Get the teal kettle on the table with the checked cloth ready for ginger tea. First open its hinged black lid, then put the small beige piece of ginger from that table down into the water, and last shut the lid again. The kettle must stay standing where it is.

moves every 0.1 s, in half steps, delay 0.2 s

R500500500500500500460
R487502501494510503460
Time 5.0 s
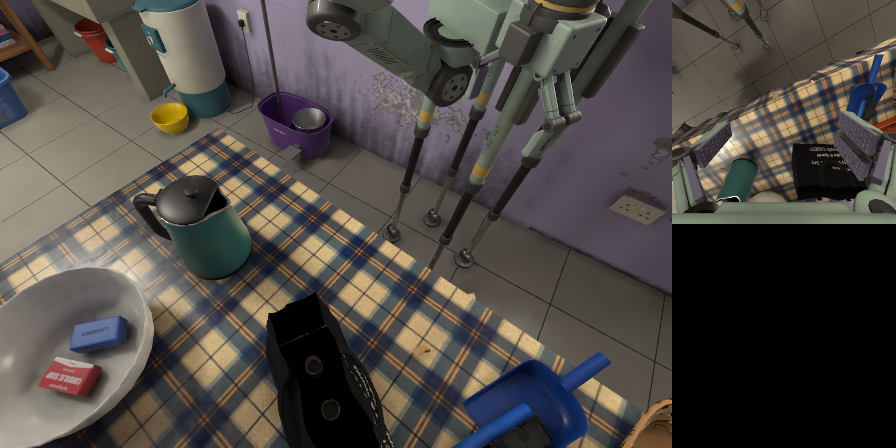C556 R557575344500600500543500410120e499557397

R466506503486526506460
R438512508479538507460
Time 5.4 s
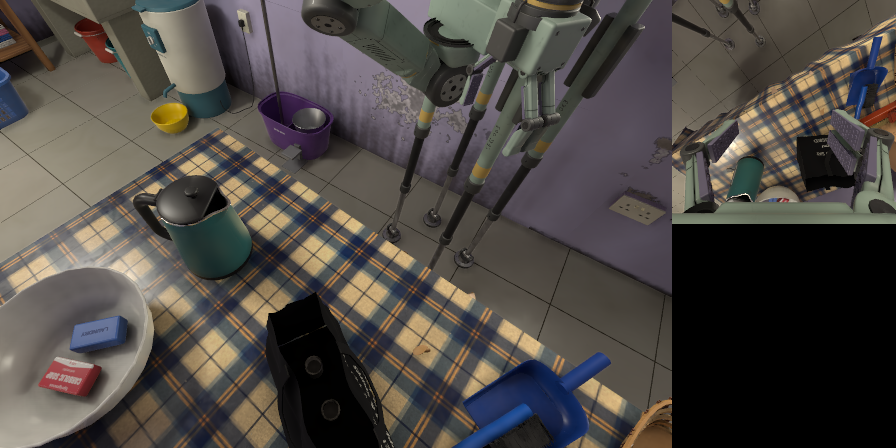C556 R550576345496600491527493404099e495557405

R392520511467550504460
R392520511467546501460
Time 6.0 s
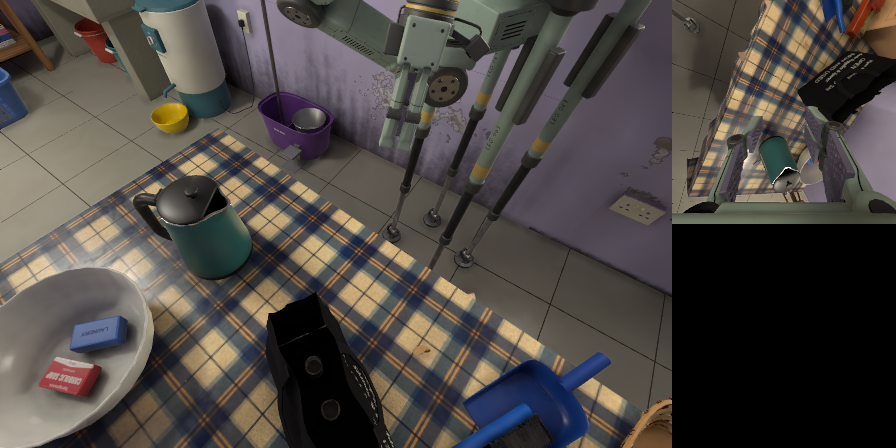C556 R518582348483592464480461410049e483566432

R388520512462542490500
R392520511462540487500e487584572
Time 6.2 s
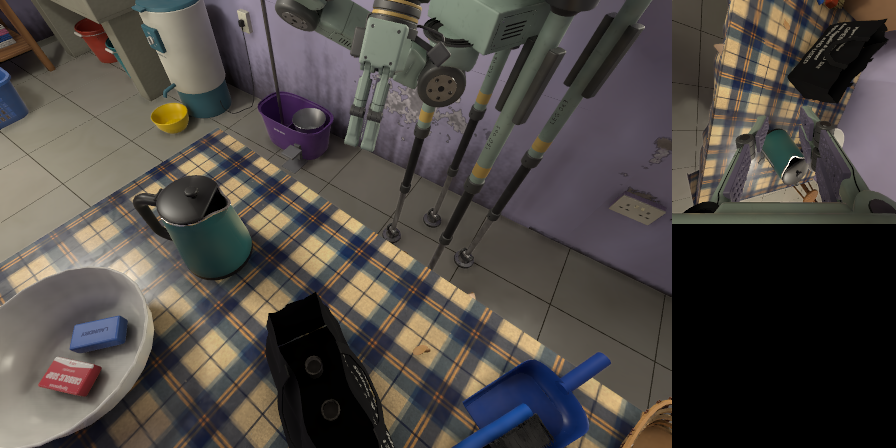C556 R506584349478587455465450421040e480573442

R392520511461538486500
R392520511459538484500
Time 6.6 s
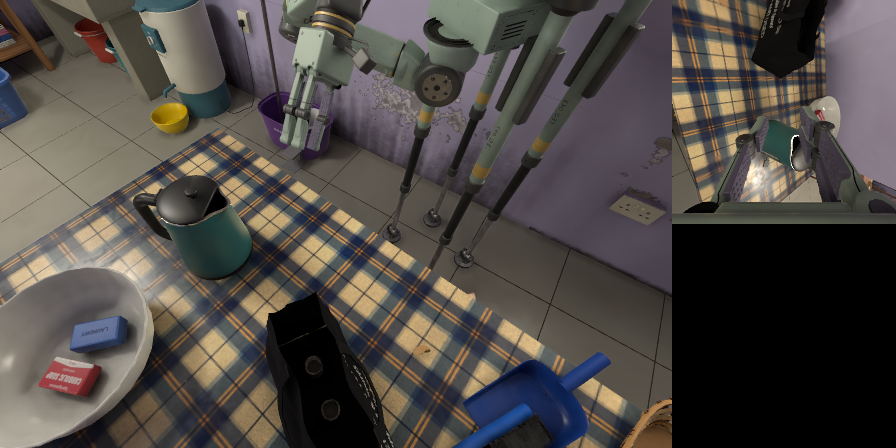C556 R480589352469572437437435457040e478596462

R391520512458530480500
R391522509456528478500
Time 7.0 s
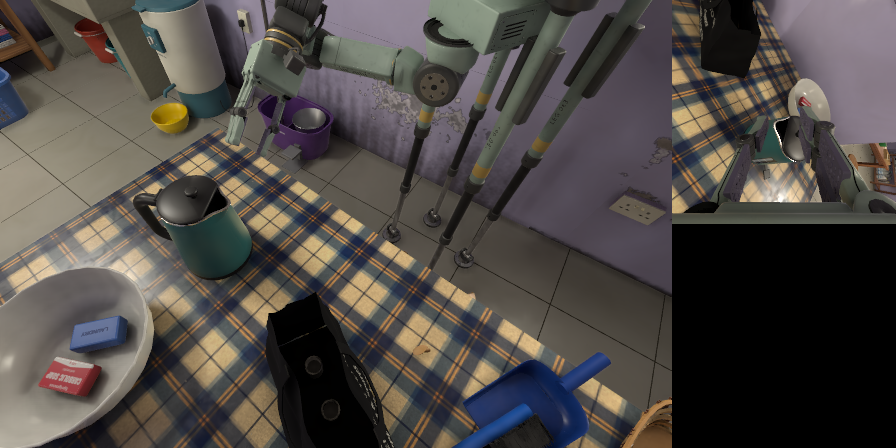C556 R458592355464556426423438491040e479612470

R425542484455522474500
R452538480462516479500
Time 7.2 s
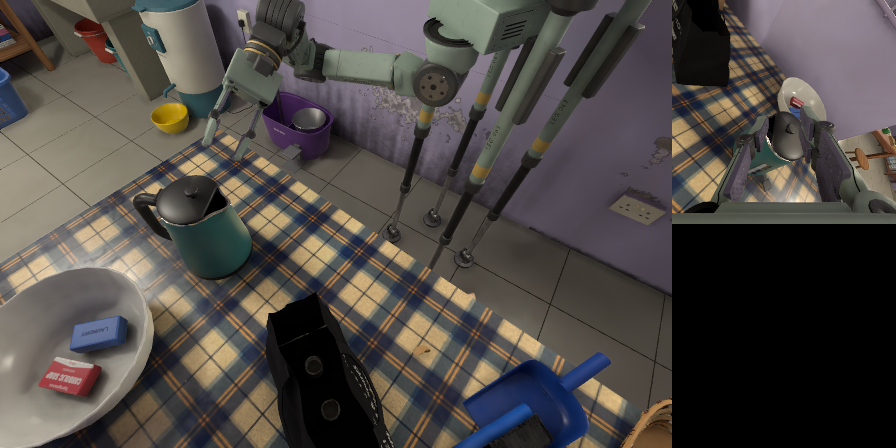C556 R448595355461547421417445508040e481623471

R473528481473510484500
R487516487486506491500
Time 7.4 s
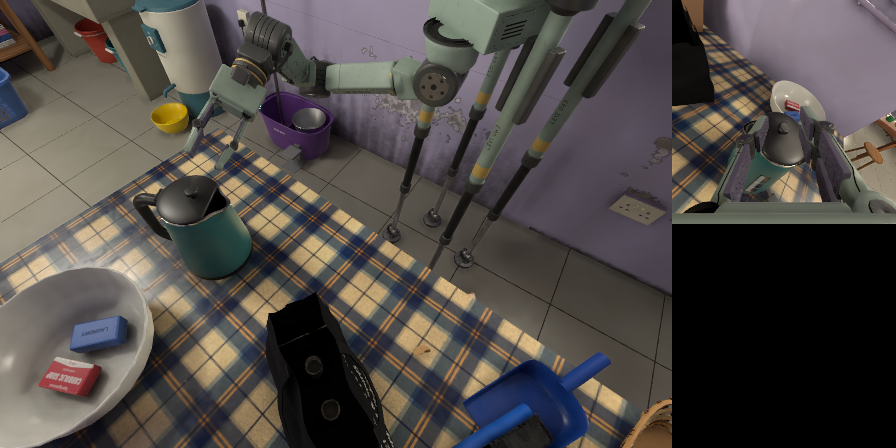C556 R440600353459537417413455522040e483635469

R496508493
R499504496
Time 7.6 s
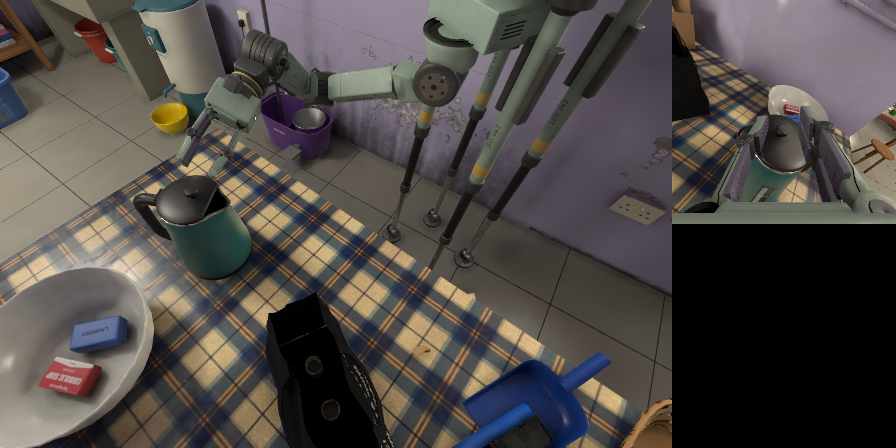C556 R438603352458532415412462529040e485643467

hold
hold
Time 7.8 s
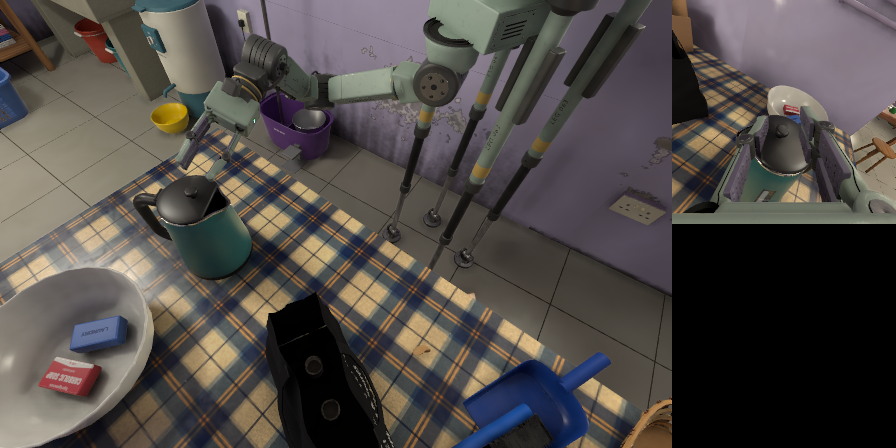C556 R438603351458532415412462530040e485644467

R500502500
R497508494
R492518486
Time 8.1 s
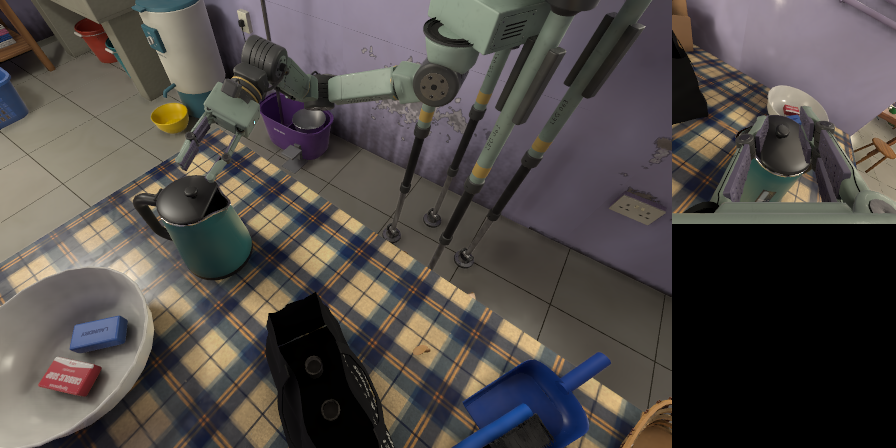C556 R438603351458532415412462530040e485644466

R487526482
R483528483
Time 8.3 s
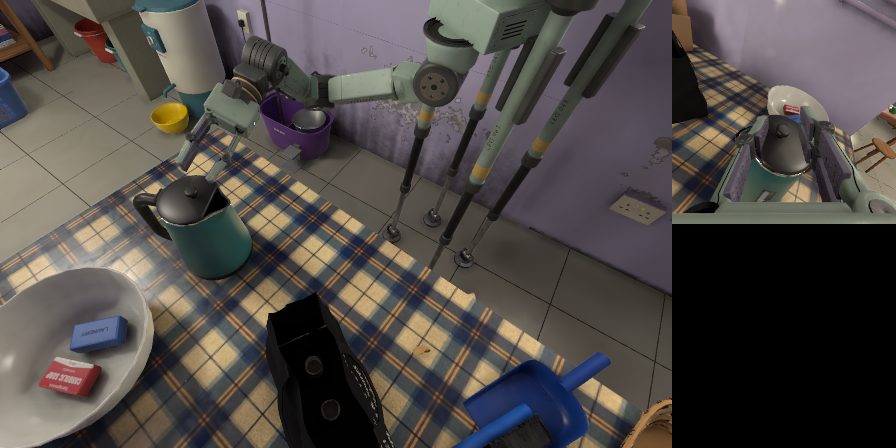C556 R437604350458532415412462530040e485645466

R485524484
R490518487
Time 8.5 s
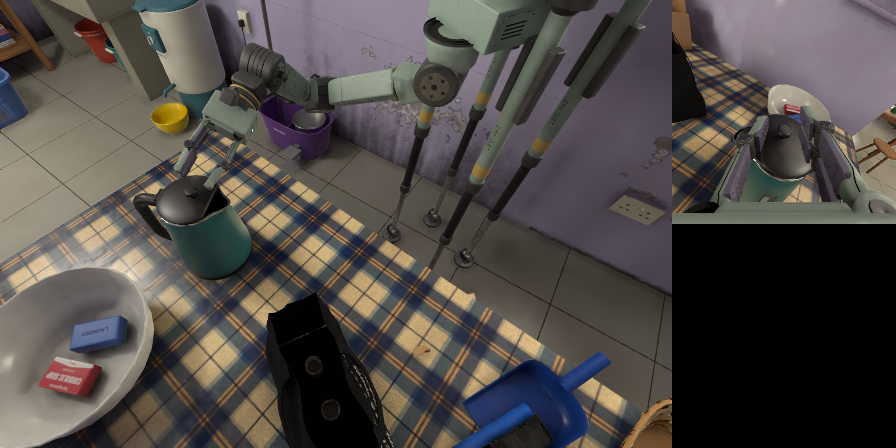C556 R436607348458532415412462530040e485646465

R494510494
hold
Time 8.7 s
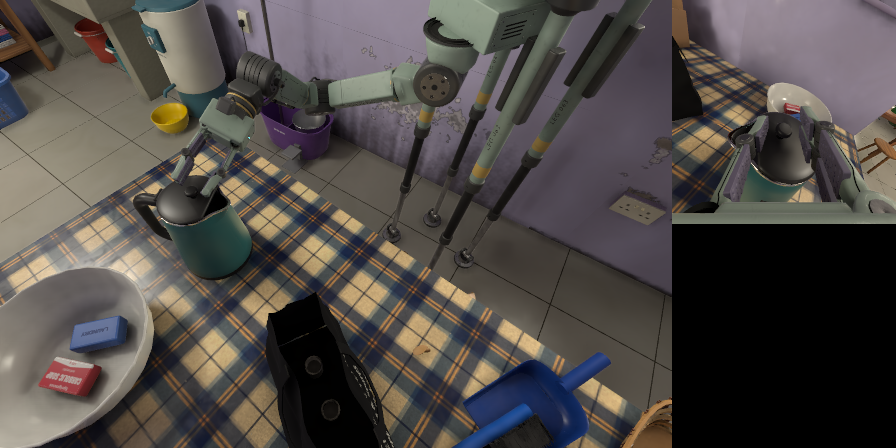C556 R434610346458532415412462529040e485648463

hold
hold
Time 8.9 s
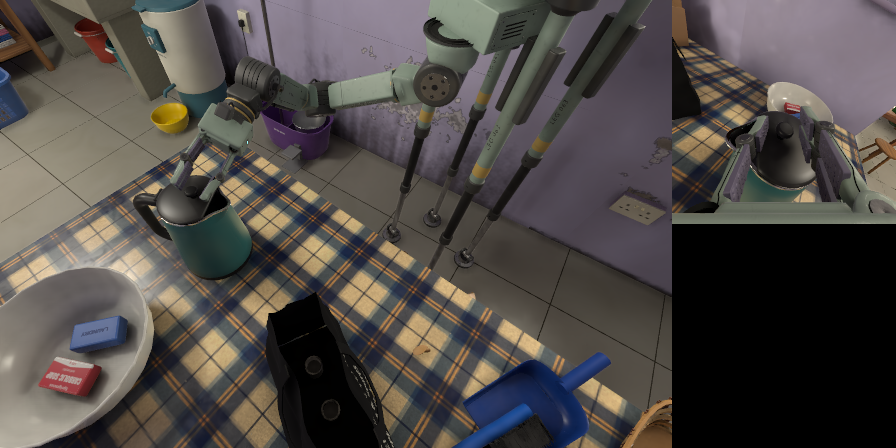C556 R433611346458532415412462529040e485648463

R500500500500500500477
hold
hold
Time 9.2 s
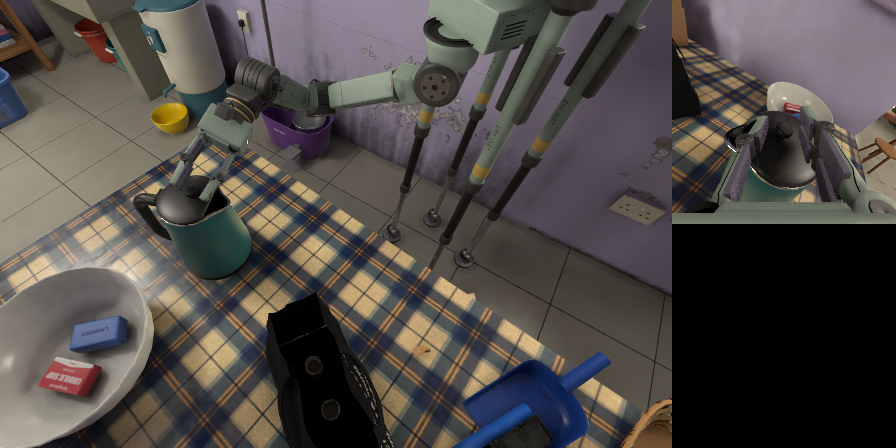C556 R433611346458532415412462530040e485648463

hold
hold
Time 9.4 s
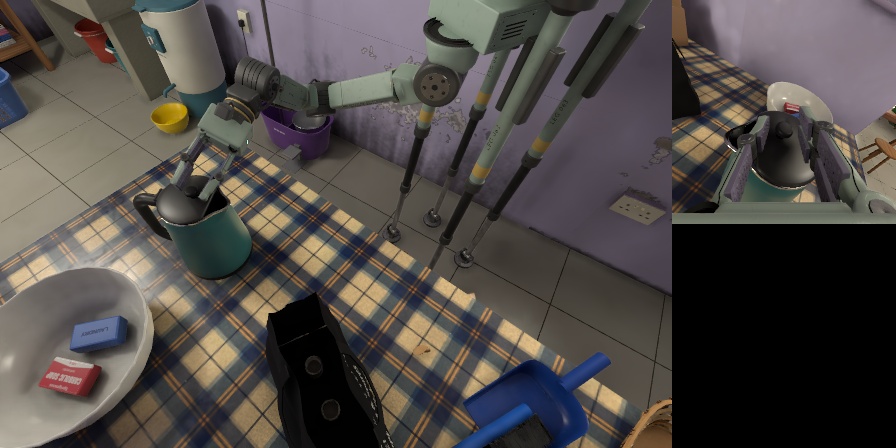C556 R433611346458532415412462530034e485648463

hold
hold
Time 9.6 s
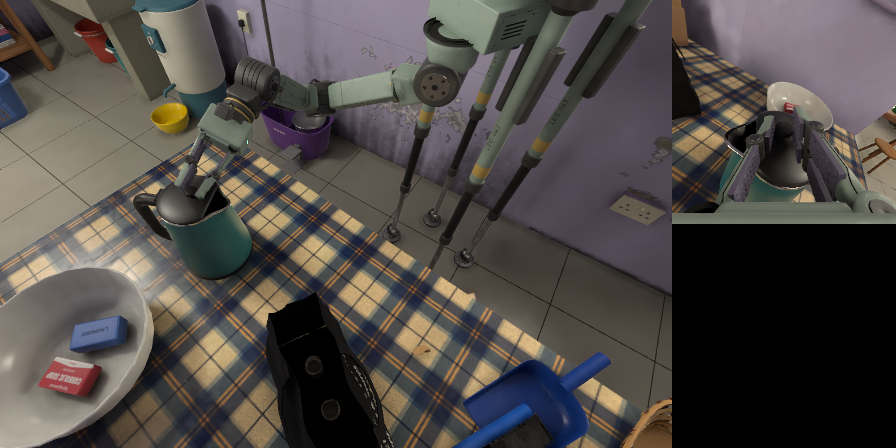C556 R433611346458532415412462530022e485648463

R501500499499500499495
hold
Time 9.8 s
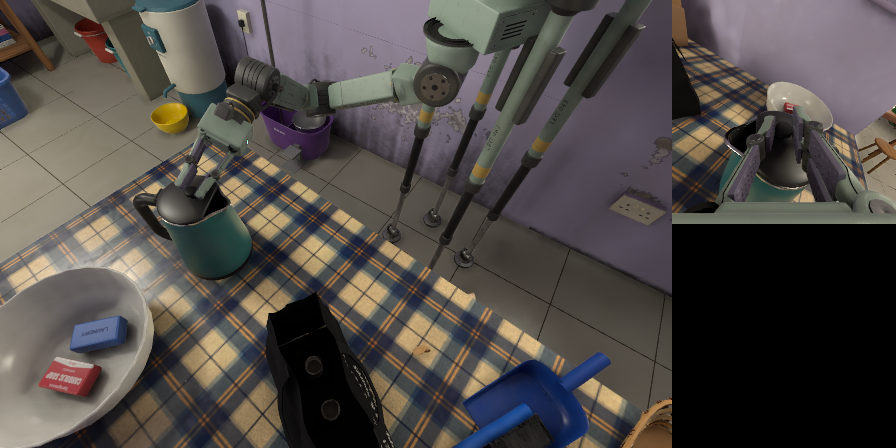C556 R433611346458532415412462530021e485648463

hold
hold
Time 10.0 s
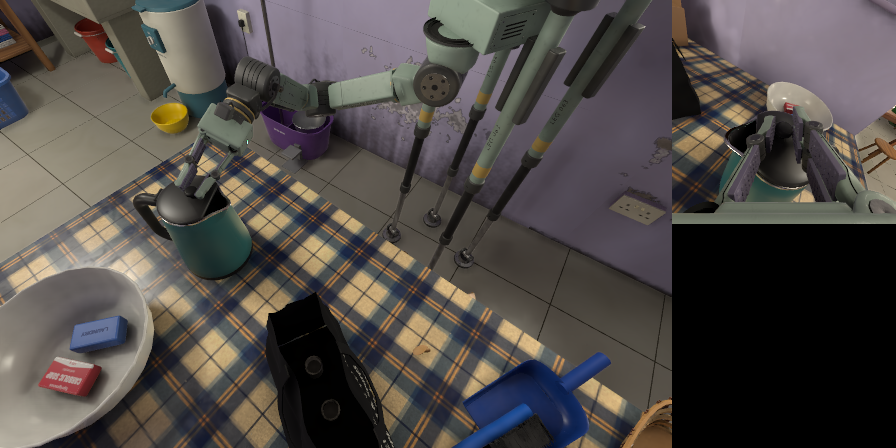C556 R433611346458532415412462530021e485648463

R500500500
R500500500500498500500
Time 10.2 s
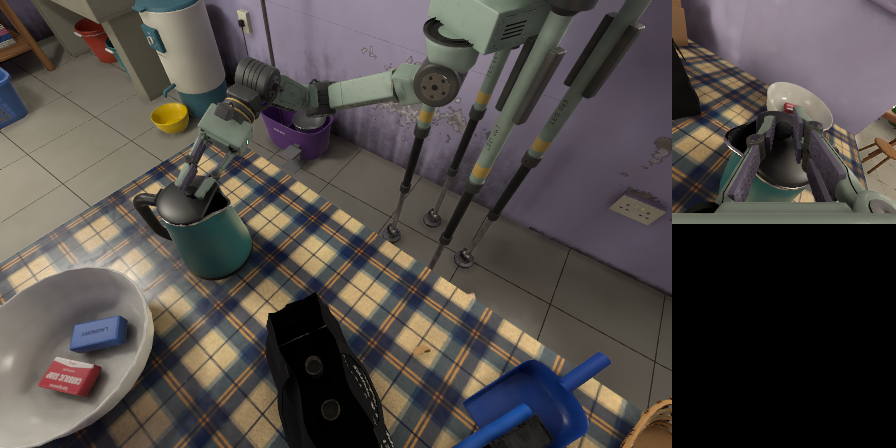C556 R433611346458532415412462530021e485648463

hold
hold
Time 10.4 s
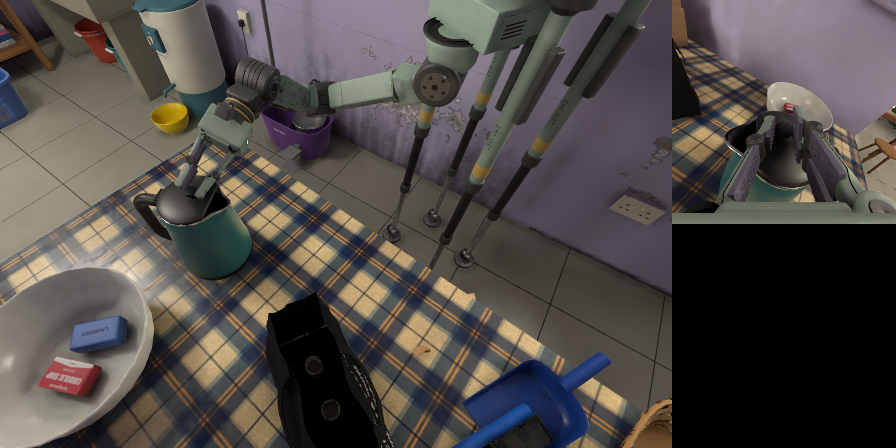C556 R433611346458532415412462530021e485648463

R500496500499500496500
R497494500499500490500
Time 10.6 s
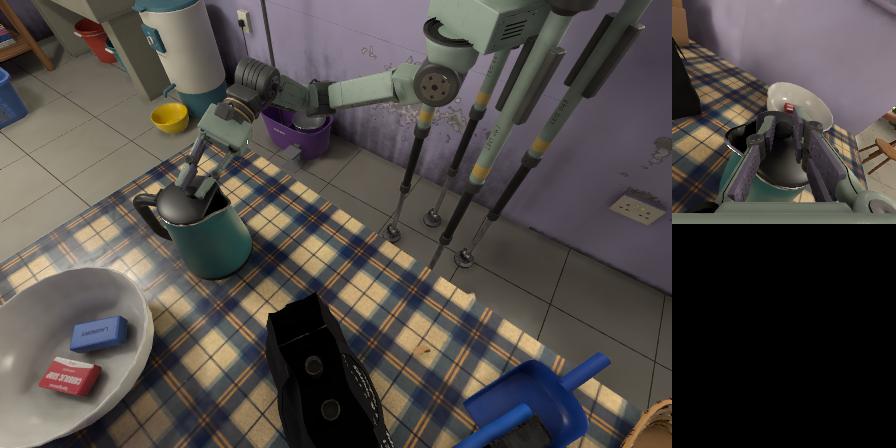C556 R433611346458532415412462529021e485648463

R496488501499500484500
R493486501496500479500
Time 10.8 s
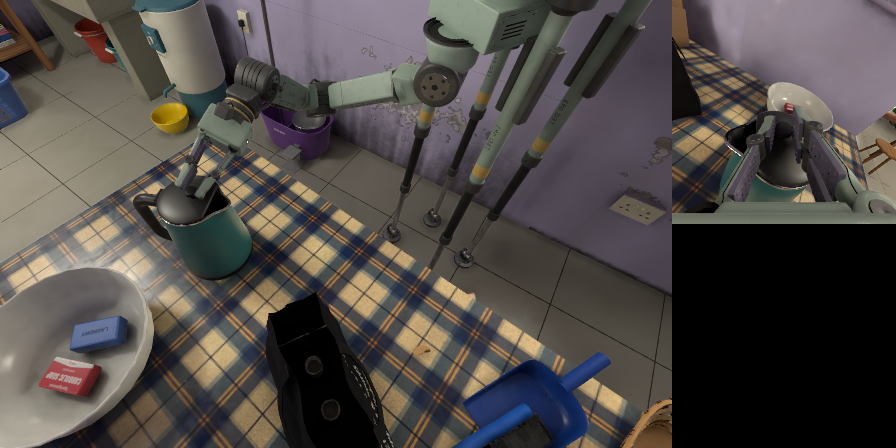C556 R433611346458532415412463529021e485648463

R487482501495500472500
R484480501495500466500
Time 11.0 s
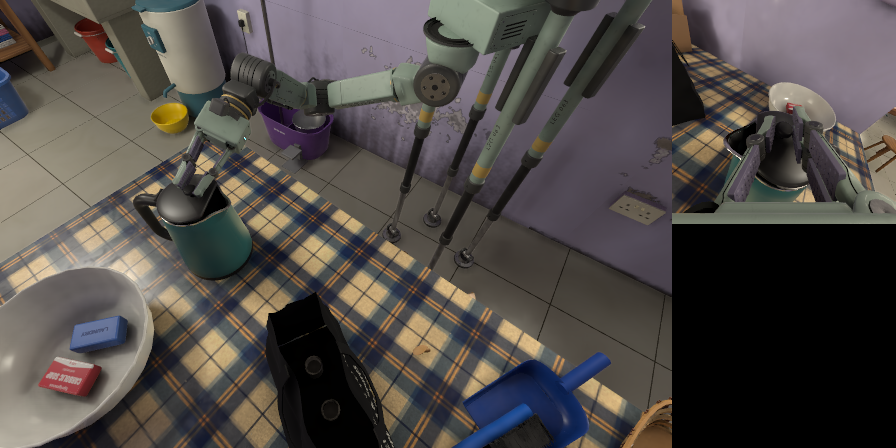C556 R433609346460534415410469529021e484646463

R483480503496502465500
R480480503495502463500
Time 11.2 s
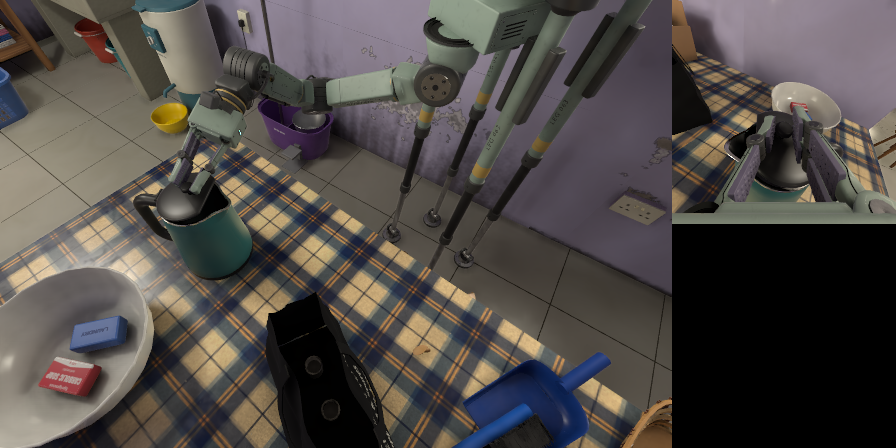C556 R432607346464536414407479530021e483643462

R479482501495502463500
R477482503495502463500
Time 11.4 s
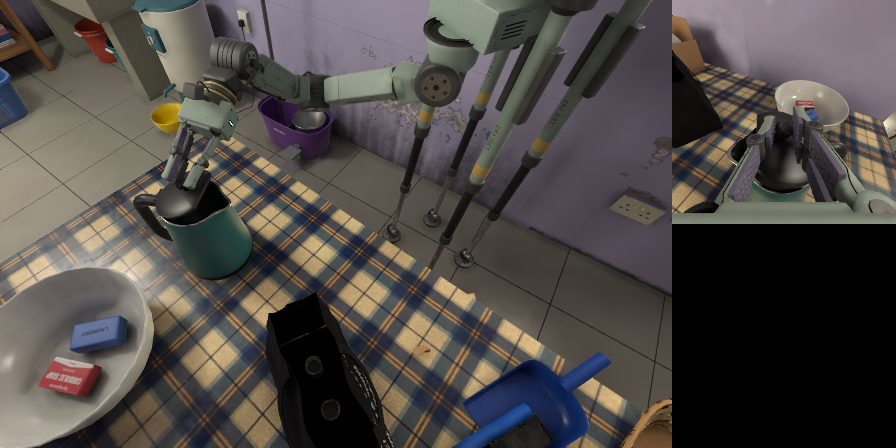C556 R430605346470539413405492530021e481640460

R477484503495502466500
R476486504495502466500
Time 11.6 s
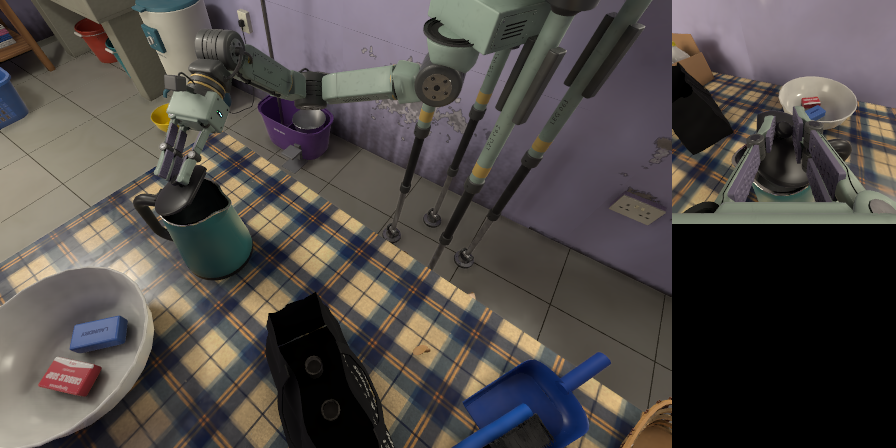C556 R428603347476541412405507530021e479637458

R475488503495502466500
R473490504496502465500
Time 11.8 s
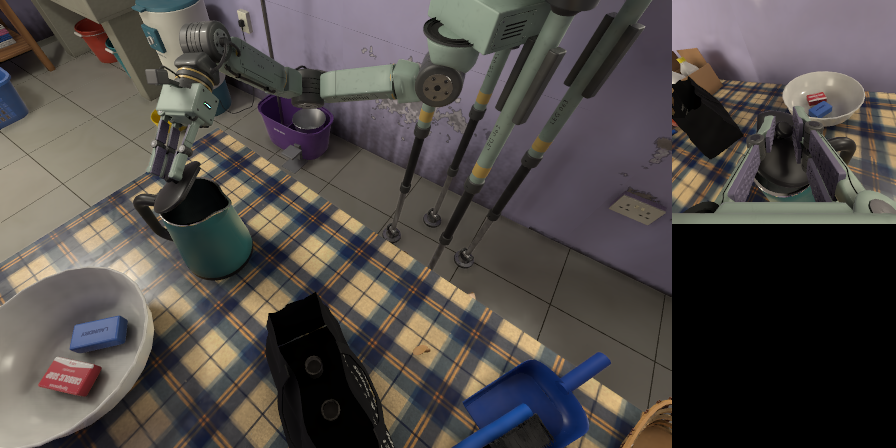C556 R425601347483543411408524529021e477633455

R473492504496502465500
R472494503495502466500
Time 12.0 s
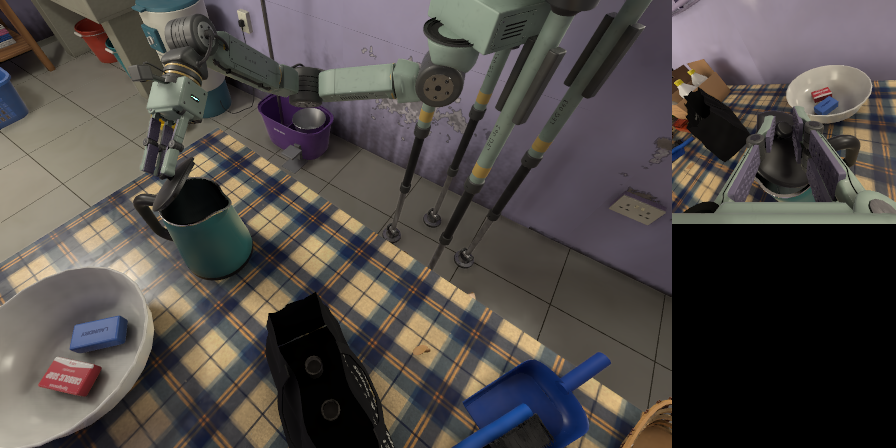C556 R423599347487543411411534529021e476631454

R472496503495502466500
R470498504496502465500
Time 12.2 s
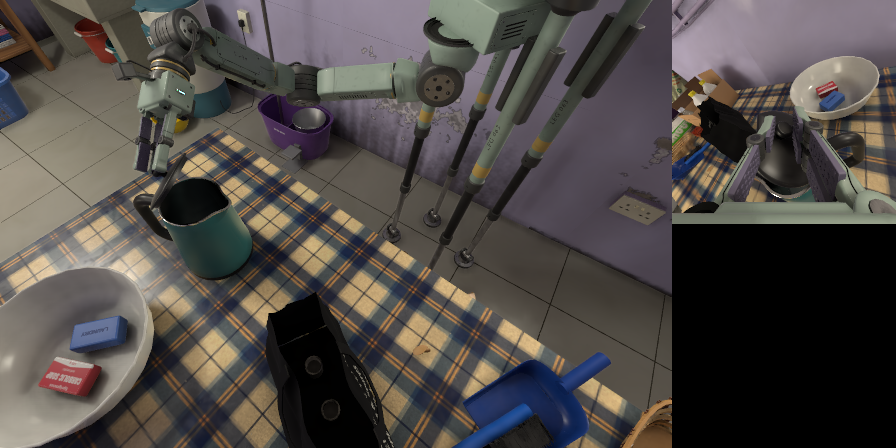C556 R419598348495542410418550528021e475628450

R470500504496502465500
R470502504496502465500
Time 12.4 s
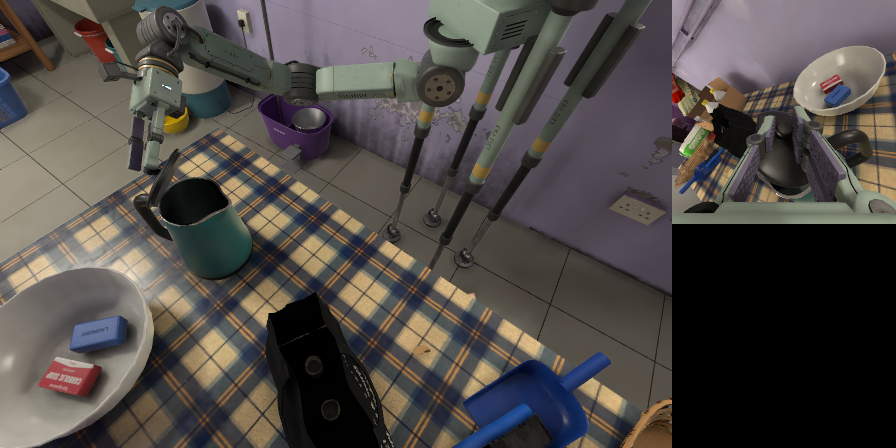C556 R417598348499541409424559527021e474627449

R472504503496502465500
R473504504496502467500
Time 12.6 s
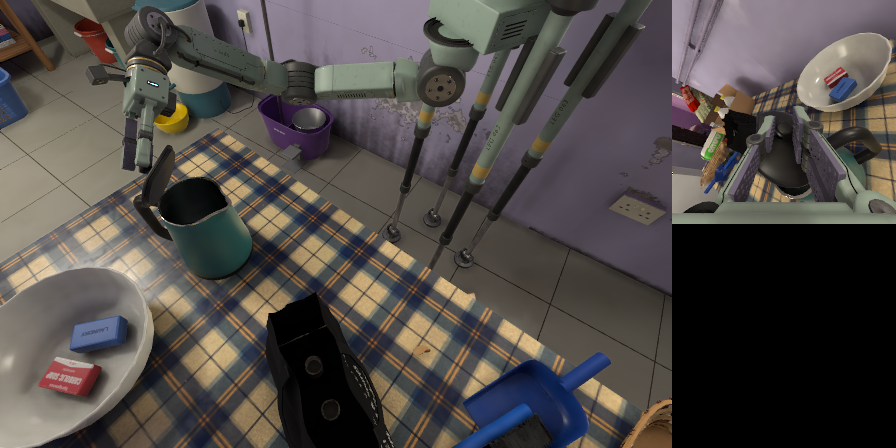C556 R414597349505539408433569526021e474624446

R480504503497502477500
R489502500497502489500
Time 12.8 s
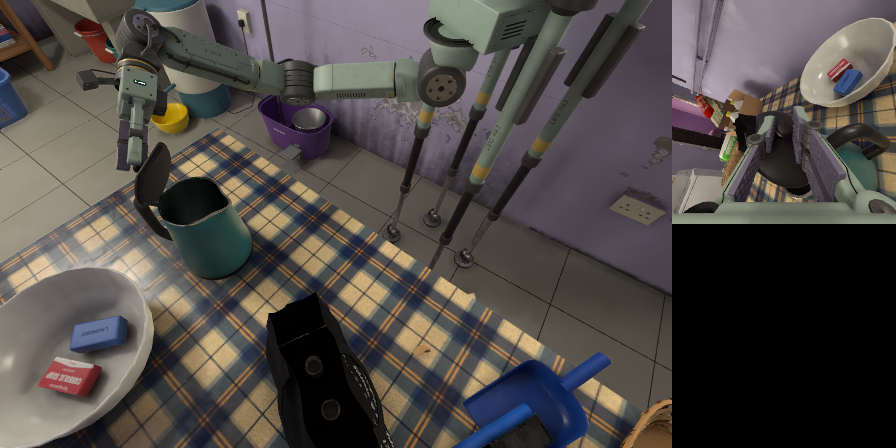C556 R410598349512535407446581524021e473621441

R494502500
R497500500500502500500
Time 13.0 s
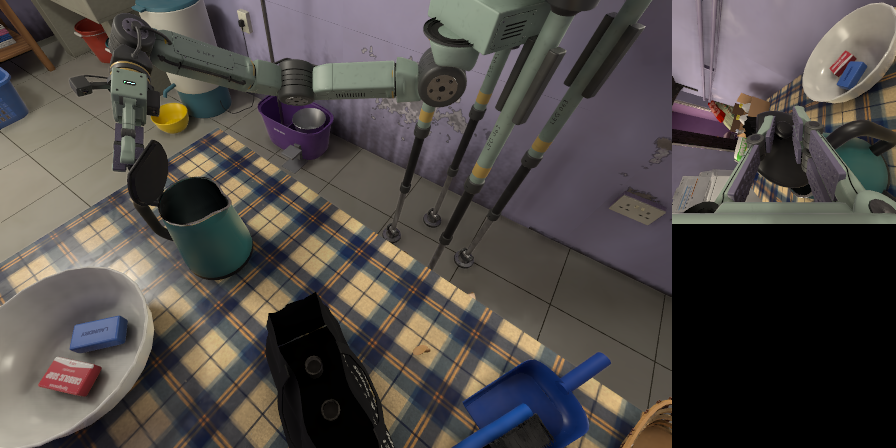C556 R408598350514533407452585523021e472620440

hold
hold
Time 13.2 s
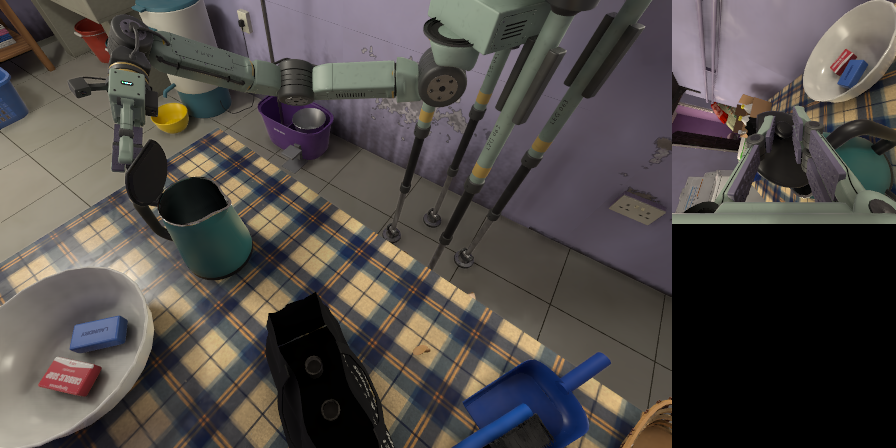C556 R408598350514533407453585523021e472620440

R500500500500500500512
hold
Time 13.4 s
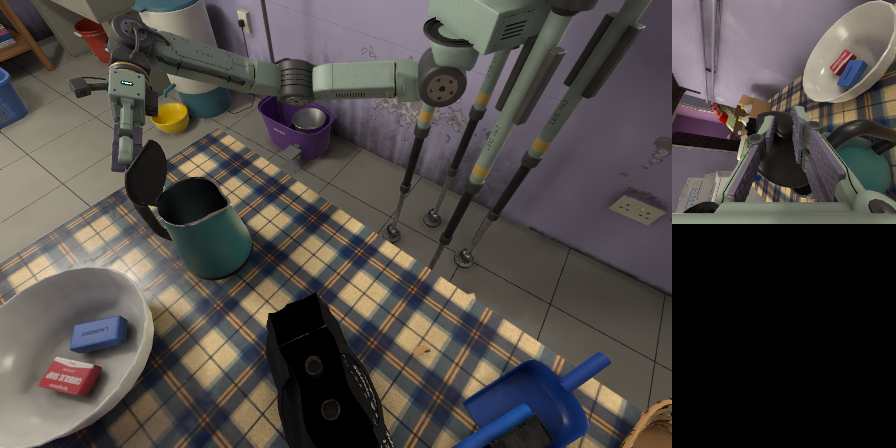C556 R408598350514533407453585523021e472620440

hold
hold
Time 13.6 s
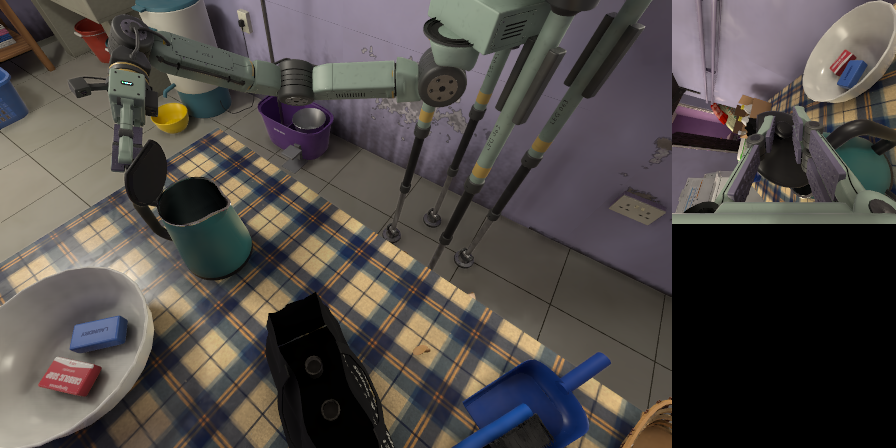C556 R408598350514533407453585523022e472620440

hold
hold
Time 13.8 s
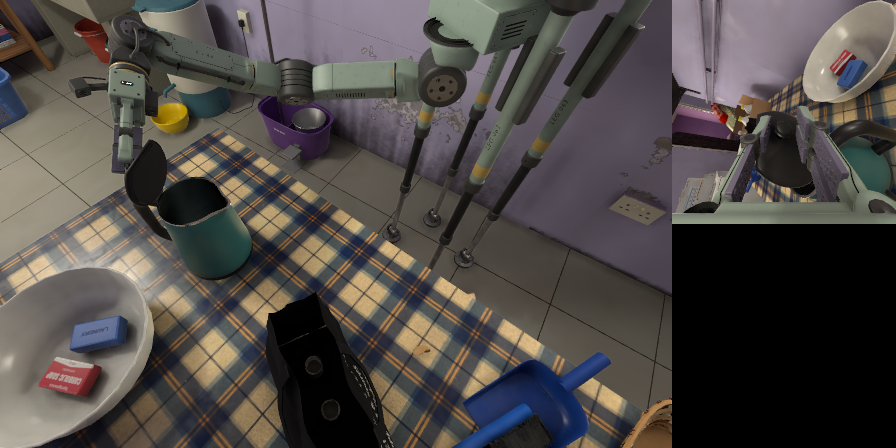C556 R408598350514533407453585523034e472620440

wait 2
R493492518500500500510
R486480539
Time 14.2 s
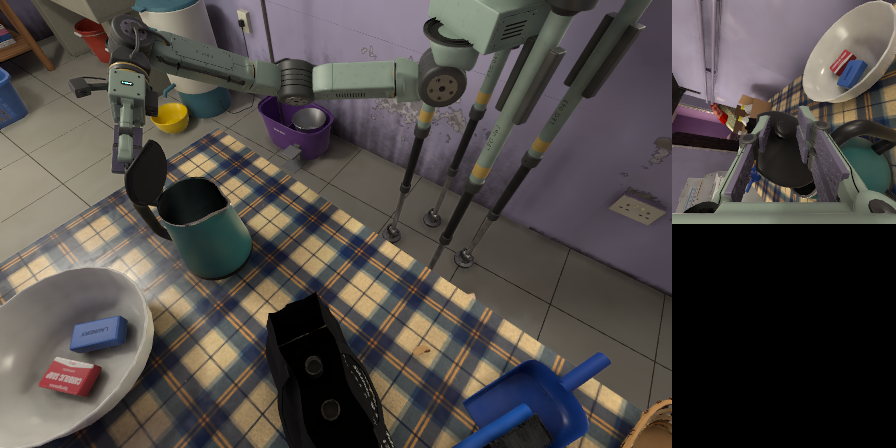C556 R408598350514533407453585523034e472620440

R483462562504500499500
R490450569511500497500
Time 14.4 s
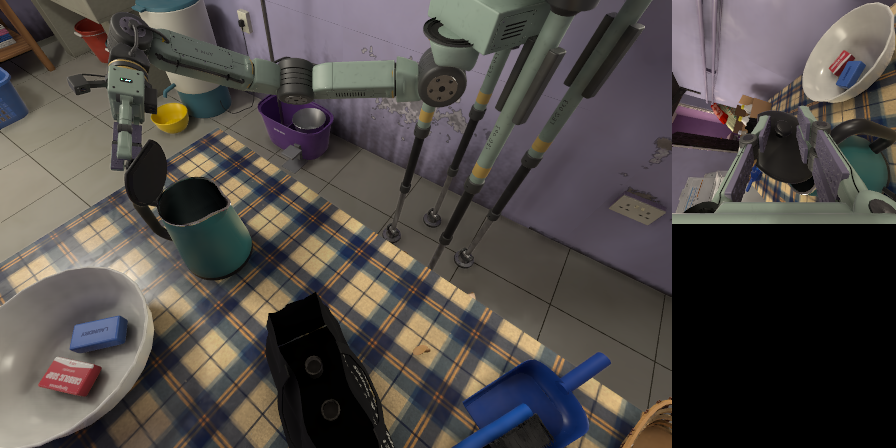C556 R406596354514533407453585523037e472618442

R519442554516502496500
R554444526518504496500
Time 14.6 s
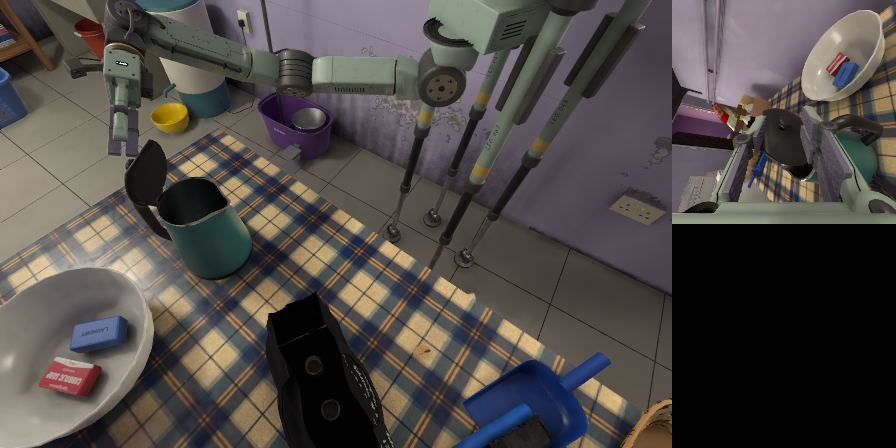C556 R405593359514535407454585525044e472615443

R578458488520504497500
R585476461518502496500e501502510
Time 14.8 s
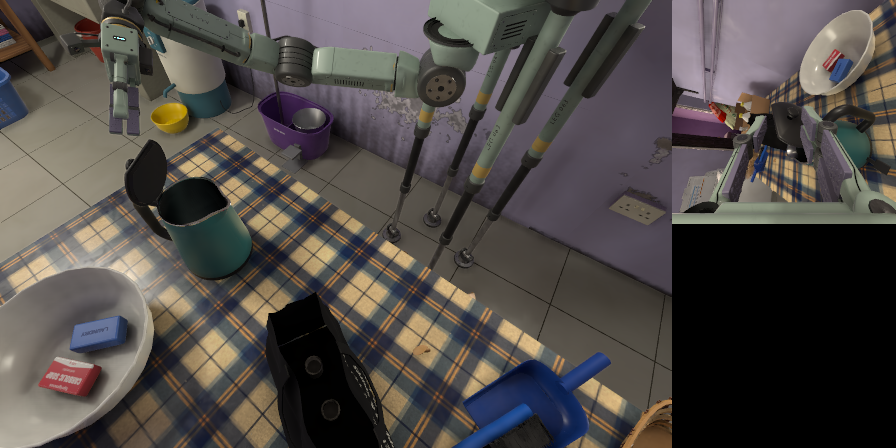C556 R409586364513540409455584531044e472609445

R588488444518502496500
R588492438518504496500
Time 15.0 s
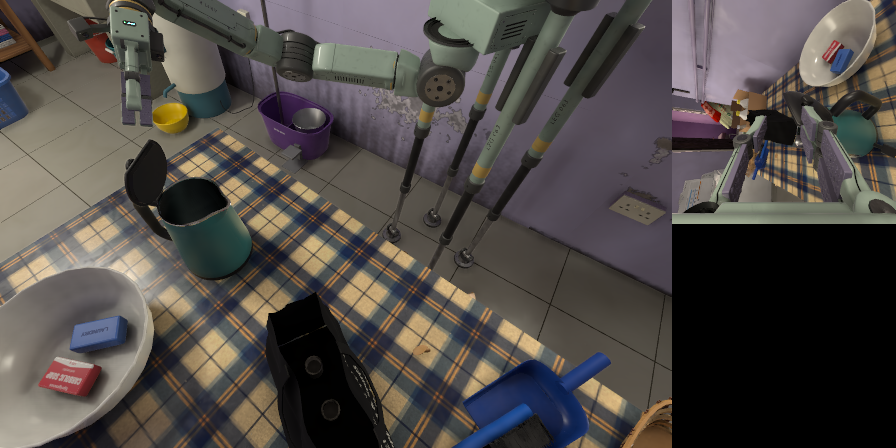C556 R420582361512548413457581539044e473608450

R588496441518504496500
R590500440518502496500
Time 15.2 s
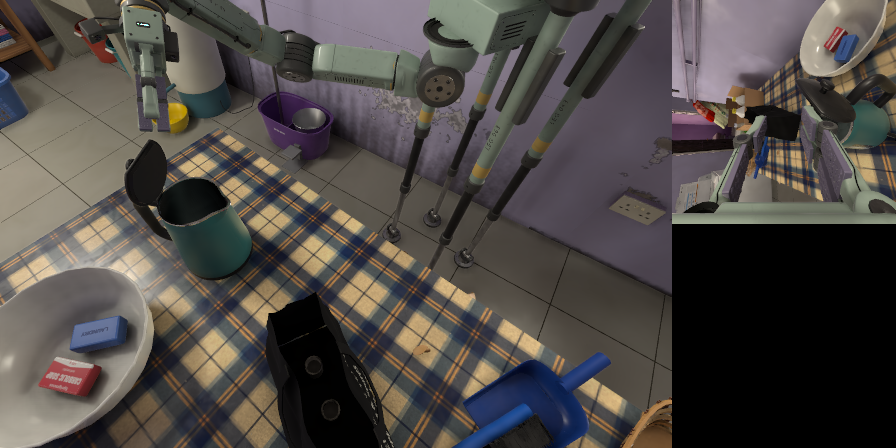C556 R427581356512553416459580544044e473608449

R585504441518504496500
R590508440518504496500
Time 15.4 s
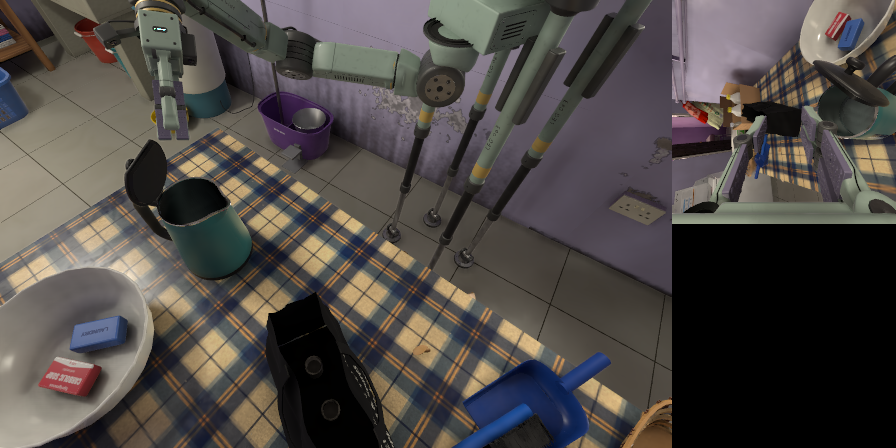C556 R437581349511558420460577550044e473607449

R588512444518504496500e497476469
R590514443518504496500e499476465
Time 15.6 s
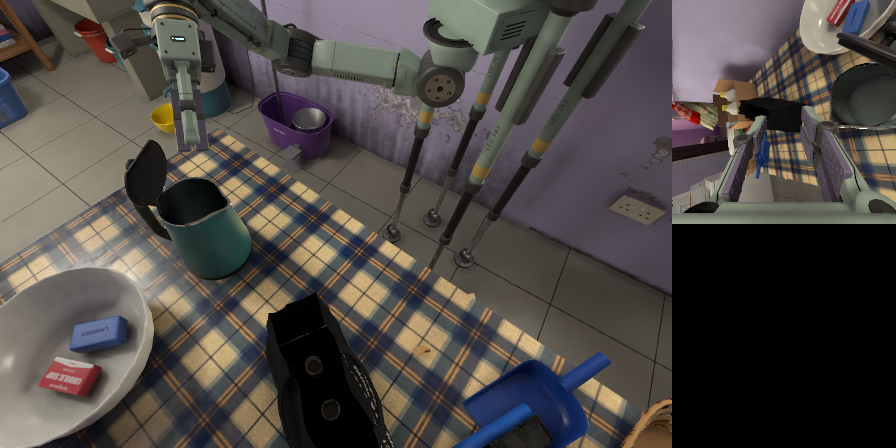C556 R446581343510564424463573557044e473604447

R588520444520504497500e500470460
R587520445518504499500e502470459
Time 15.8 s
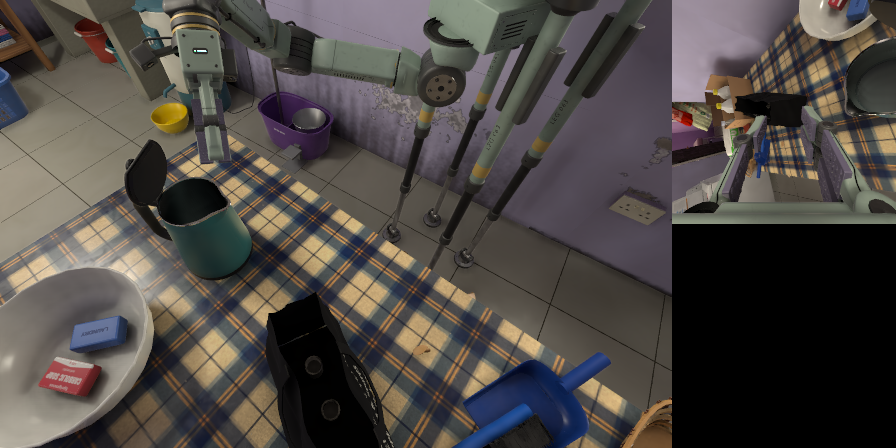C556 R456583336510569428465570562044e473602444

R588524447517506497500e502472453
R587526448518506496500
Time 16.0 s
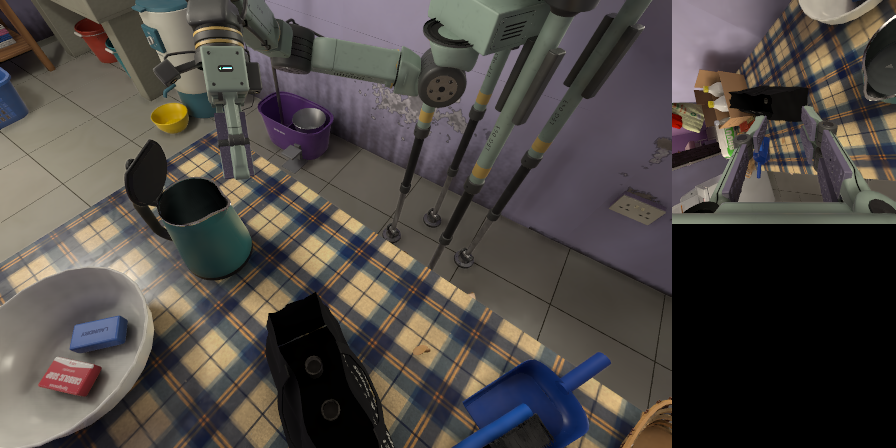C556 R468585328509575435467564569044e473597438

R584530448520506497500
R588532447518506499500
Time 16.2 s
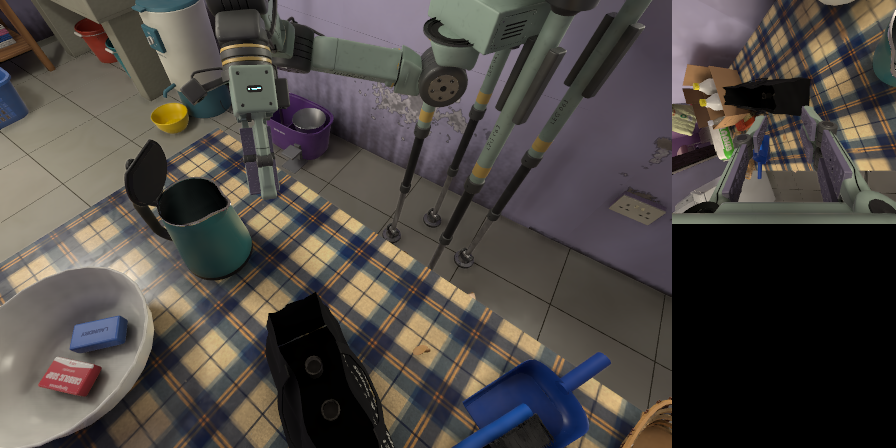C556 R475588324509578438469561573044e473595435

R589534448518506499500
R587536451518506499500
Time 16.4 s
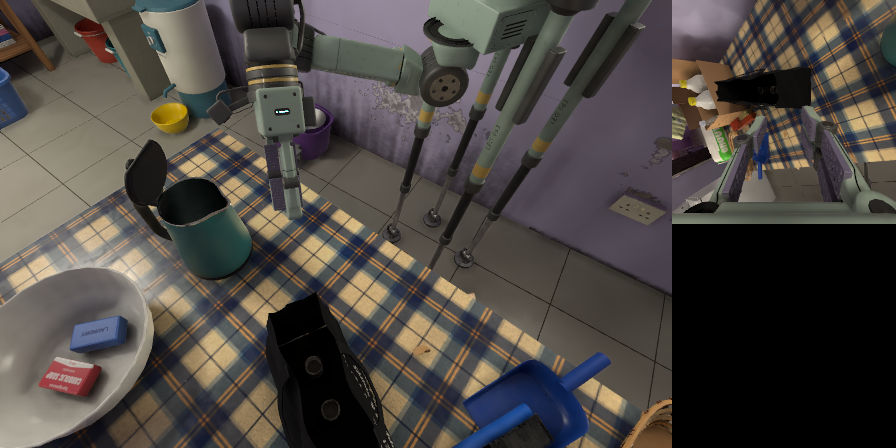C556 R484591318508583444471555578044e474591429

R584538451518506499500
R584540451518506499500
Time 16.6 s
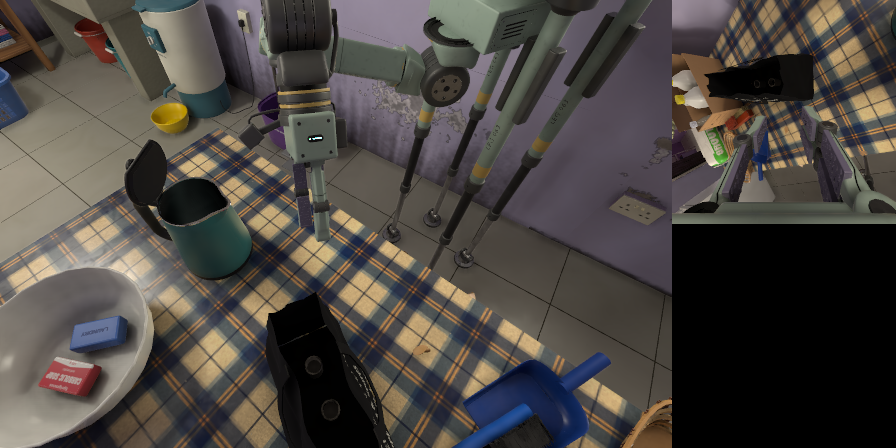C556 R494595313507586450473550582044e475588422

R582542453517506500500e527486422
R582546455517508500500
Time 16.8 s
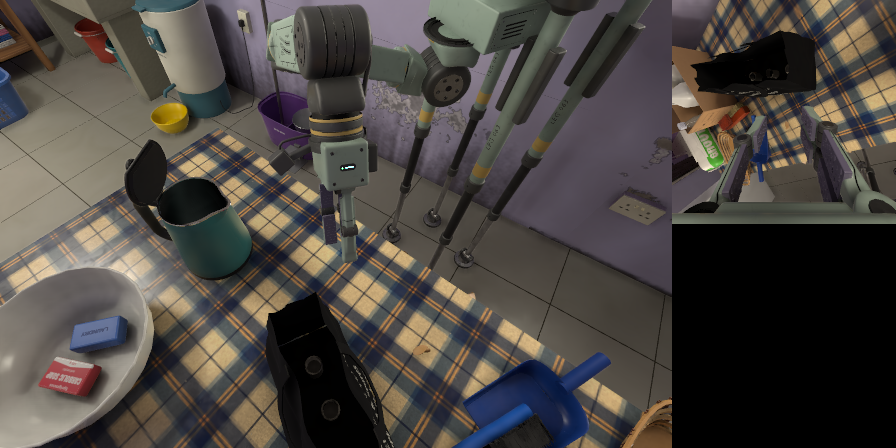C556 R503599307506590456476544586044e477584415

R582552455518508499500
R577556458517506500500
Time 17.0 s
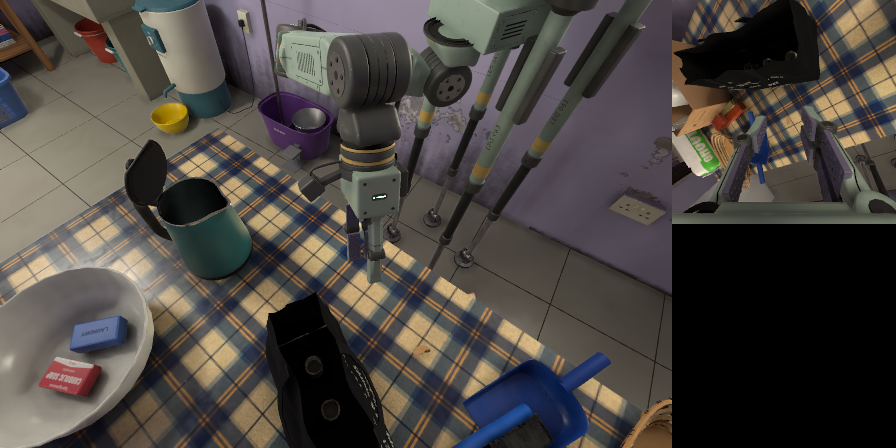C556 R514605301505593464479536591044e482582402

R572566460517506500500
R565574464517508500500
